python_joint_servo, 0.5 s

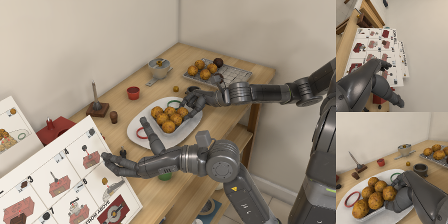R joints 30 22 -52 108 -10 -69 117, 528 -38 37, 49 59 -64, 77 -64 0, 30, tips 15 15 124, 15 75 126, 7 45 63, -10 42 56, -22 42 51. L joints 1 13 23 143 2 -63 124, 433 387 270, 97 -20 14, -24 -90 37, 96, tips 15 12 123, 21 -106 124, 4 -106 125, -13 -107 122, -28 -104 102. Torso joints 291. Base. Camera 45 801 772, 44 -66 -61, -84 -54 -1
right.servo_j([0.523, 0.392, -0.899, 1.891, -0.169, -1.196, 2.047])
right.gripper.move(0.030)
right.move_thumb(0.015, 0.015, 0.124)
right.move_index(0.015, 0.075, 0.126)
right.move_middle(0.007, 0.045, 0.063)
right.move_ring(-0.010, 0.042, 0.056)
right.move_little(-0.022, 0.042, 0.051)
left.servo_j([0.012, 0.225, 0.396, 2.502, 0.038, -1.096, 2.167])
left.gripper.move(0.096)
left.move_thumb(0.015, 0.012, 0.123)
left.move_index(0.021, -0.106, 0.124)
left.move_middle(0.004, -0.106, 0.125)
left.move_ring(-0.013, -0.107, 0.122)
left.move_little(-0.028, -0.104, 0.102)
torso.move(0.291)
base.move(0.000, 0.000, 0.000)

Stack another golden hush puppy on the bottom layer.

right.servo_j([0.555, 0.401, -0.905, 1.921, -0.139, -1.237, 2.043])
right.gripper.move(0.060)
right.move_thumb(0.015, -0.007, 0.124)
right.move_index(0.015, 0.099, 0.126)
right.move_middle(0.007, 0.044, 0.072)
right.move_ring(-0.010, 0.040, 0.064)
right.move_little(-0.021, 0.040, 0.057)
